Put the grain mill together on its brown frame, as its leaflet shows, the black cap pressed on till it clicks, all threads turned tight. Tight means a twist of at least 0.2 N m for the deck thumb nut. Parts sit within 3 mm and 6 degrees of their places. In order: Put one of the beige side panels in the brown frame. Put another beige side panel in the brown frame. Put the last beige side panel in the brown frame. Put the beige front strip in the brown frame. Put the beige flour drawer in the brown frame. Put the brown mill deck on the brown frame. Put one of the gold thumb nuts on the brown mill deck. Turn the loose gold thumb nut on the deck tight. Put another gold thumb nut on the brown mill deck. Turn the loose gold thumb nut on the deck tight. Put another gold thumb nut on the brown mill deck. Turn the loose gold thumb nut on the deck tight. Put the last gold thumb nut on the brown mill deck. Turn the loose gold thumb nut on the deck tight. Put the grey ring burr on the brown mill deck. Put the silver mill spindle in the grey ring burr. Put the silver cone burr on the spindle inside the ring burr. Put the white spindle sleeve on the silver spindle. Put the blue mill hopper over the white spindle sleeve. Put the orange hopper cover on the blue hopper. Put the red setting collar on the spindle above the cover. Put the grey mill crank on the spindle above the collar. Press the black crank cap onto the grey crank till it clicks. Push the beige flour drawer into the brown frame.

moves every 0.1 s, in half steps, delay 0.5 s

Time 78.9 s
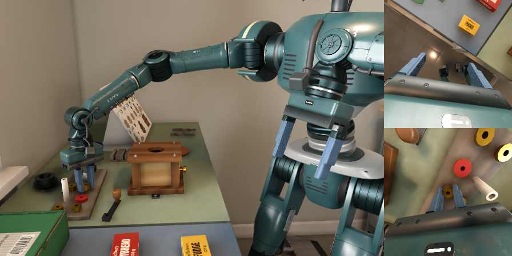C516 R420602453500600499434499425023e472516496 L548555378471595488462500593101e613508328

R588434549500448497500
R595446554500444497500
R599454556500444497500
R602460557502442499500
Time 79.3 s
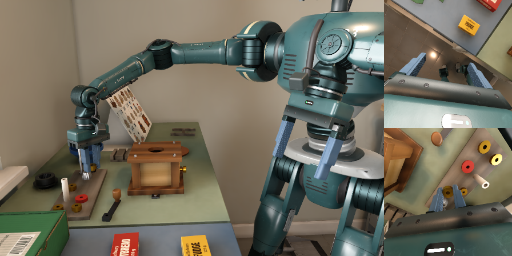C516 R431584458499600499452499413023e475507511 L548555378471595488462500593101e613508328

R602466557500440500500
R604474557500438497500
R604484557500440497500e578524569
R596504553502444499500e577528560
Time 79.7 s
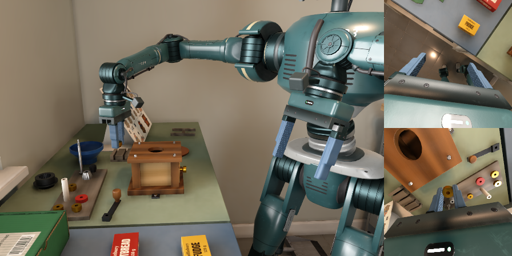C516 R451572469500600499490499401023e485505532 L548555378471595488462500593101e613508328

R583520545502450499500e571524549
R561526535500464497500
R539520523500478497500
R520512510502488499500
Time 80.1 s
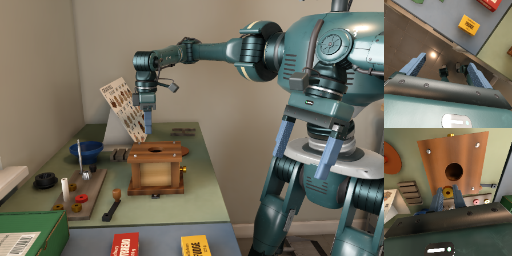C516 R473567481499600499533499406023e501509549 L548555378471595488462500593101e613508328

R507504502
R500500500500500500500
hold
R500502500
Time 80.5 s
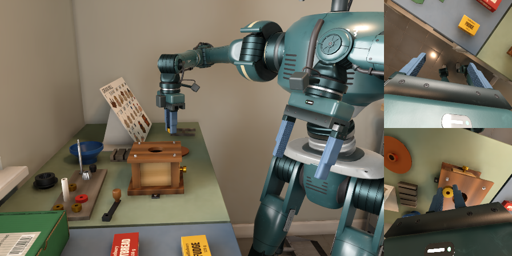C516 R484572487500600499554499416023e513513556 L548555378471595488462500592101e613508328

R500522500
R500540500
R498536501
R498522501500504500500
R500510500500522500500
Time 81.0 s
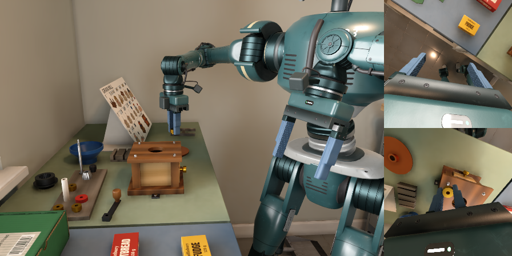C516 R485572487500600499555500416023e514512557 L548555378471595488462500593101e613508328

R502504499500546500500e501506502
R499500498498578501500
R499500498498604501500e504508502
R499500498498616501500
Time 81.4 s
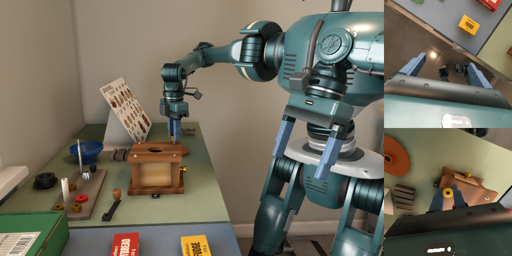C516 R485578488500600500555500416023e512511556 L548555378471595488462500593101e613508328

R499500498498618501500e504506502
R499500498498618501500
R499500498498616501500e504512499
R499500498498616501500
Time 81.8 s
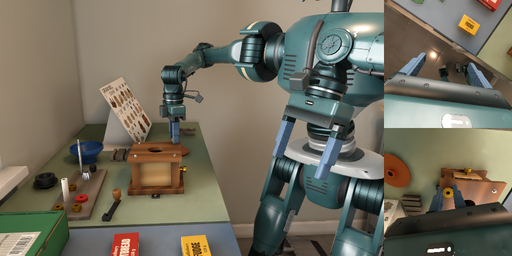C516 R485579487500600500515500401023e512512556 L548555378471595488462500593101e613508328

R499500498498618501500
R499500498500618500500e502510499
R499500498500618500500
R497500500498618501500
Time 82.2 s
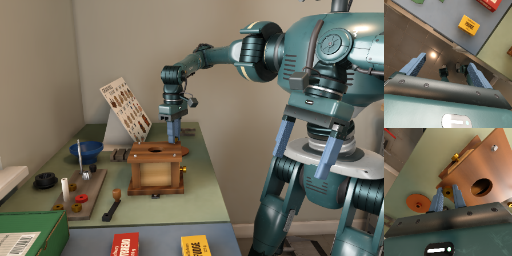C516 R485579487500600500435500424023e513514556 L548555378471595488462500592101e613508328

R497500500500618500500e501504502
R497500500500618500500e503512500
R497500500501618502500
R498500501501618502500e503508500
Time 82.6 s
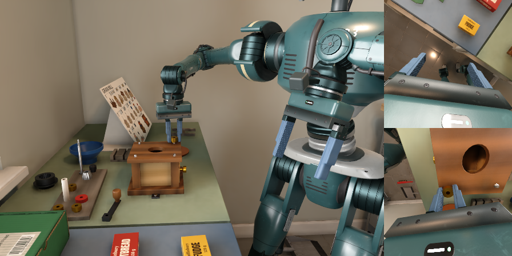C516 R485579487501600499400501500023e513515556 L548555378471595488462500593101e613508328

R498500501500618500500
R498500501500618500500e504512499
R498500501500618500500
R500500500500618500500e497492500
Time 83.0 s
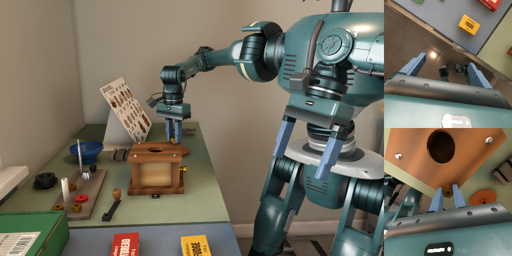C516 R485579487500600499443501582023e514517556 L548555378471595488462500593101e613508328

R500500500500618500500
R500498500500616500500e500500500
R500496500500616500500
R500494500500618500500e503514498
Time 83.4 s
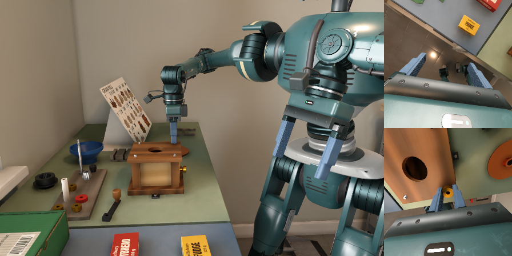C516 R484579487500600499515501599023e515519556 L548555378471595488462500592101e613508328

R500492500500610500500
R500490500500570500500
R500490500500528500500
hold
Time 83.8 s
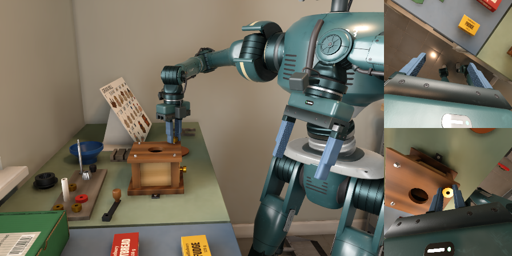C516 R485579488500600499584501554023e514518556 L548555378471595488462500592101e613508328

hold
R499494498500450500510
R499498498500400500508e496496498
R502502499500378500500
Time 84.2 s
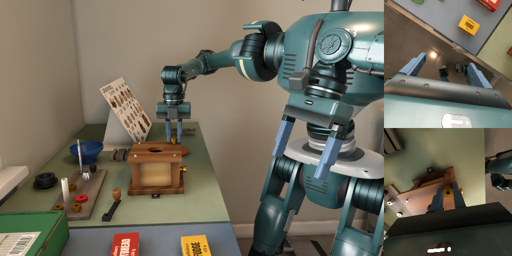C516 R485580488500600499600500492023e515519556 L548555378471595488462500592101e613508328

R500504500500380500500e498494501
R501502502502378499500
R500500500500378500500e497492500
R500500500500378500500
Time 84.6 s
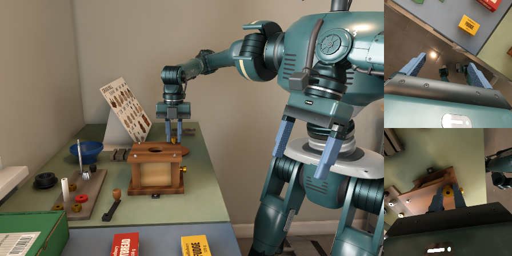C516 R484579487500600499599501516032e514518556 L548555378471595488462500593101e613508328

R500500500500380500500e498494501
R501500502500380500500
R500500500500380500500e500498500
R502500499500378500500
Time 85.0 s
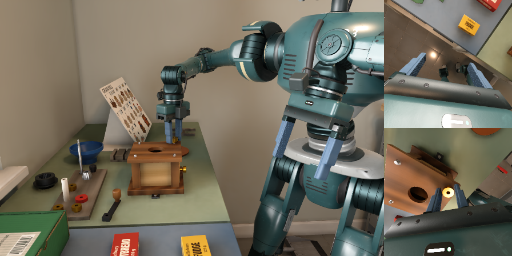C516 R484579487500600499550501587031e514516556 L548555378471595488462500593101e613508328

R500500500500378500500e498494501
R500500500500378500500
R500500500500380500500e499500498
R500500500498380501500
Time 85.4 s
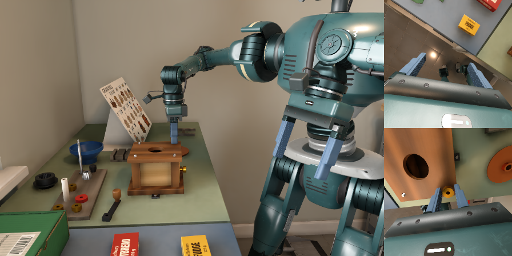C516 R484579487500600499465501594031e513515556 L548555378471595488462500592101e613508328

R500500500498380501500
R500500500500378500500e498492501
R500500500500378500500
R500500500500378500500e498500497
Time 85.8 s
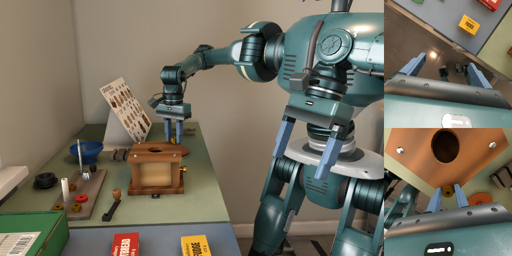C516 R484579487500600499402500521031e513514556 L548555378471595488462500592101e613508328

R500500500501380502500
R500500500501380502500
R500500500500378500500e499496498
R500500500500378500500
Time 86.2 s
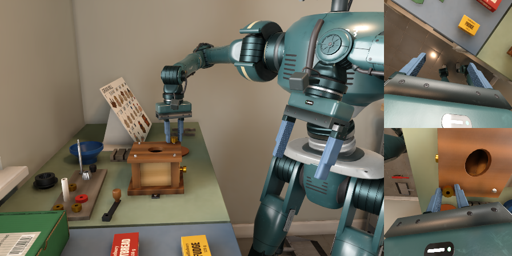C516 R484579487500600499422499438031e513512556 L548555378471595488462500593101e613508328

R500500500500380500500
R501502502500380500500e498496497
R500500500500388500500
R500498500500428500500
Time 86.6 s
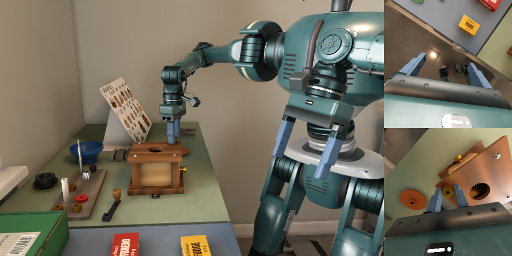C516 R485579487500600499488499401031e512511556 L548555378471595488462500593101e613508328

R500500500500472500500
hold
R500500500
R500500500500502500484
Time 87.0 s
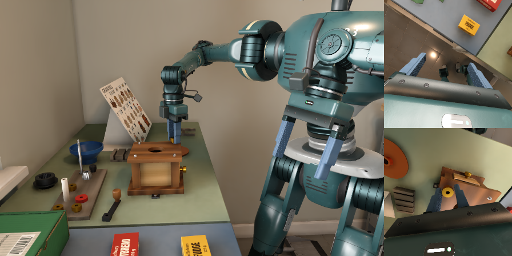C516 R485580487500600499568499427031e512510556 L548555378471595488462500592101e613508328

R500500500500514500500
R500500500500534500500e502508499
R500500500500568500500
R500500500500600500500
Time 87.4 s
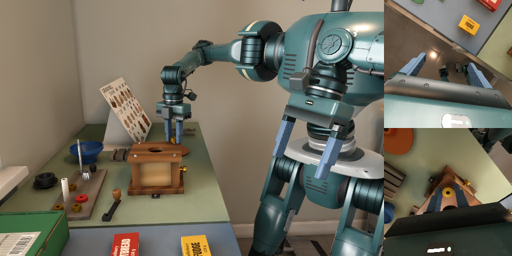C516 R484580487500600499583499444031e512510556 L548555378471595488462500592101e613508328

R500500500500614500500e502508499
R500500500500618500500
R500500500500618500500
R500500500500618500500e499502498
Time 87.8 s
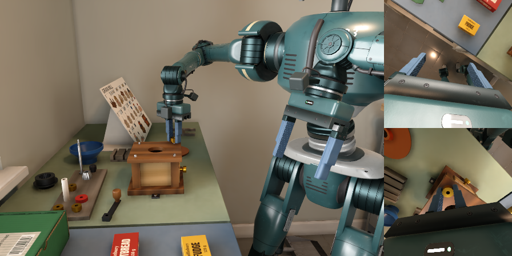C516 R484579487500600499571499430024e512510556 L548555378471595488462500592101e613508328

R500500500500618500500
R500500500500618500500e503512500
R500500500500618500500
R499500498499618498500
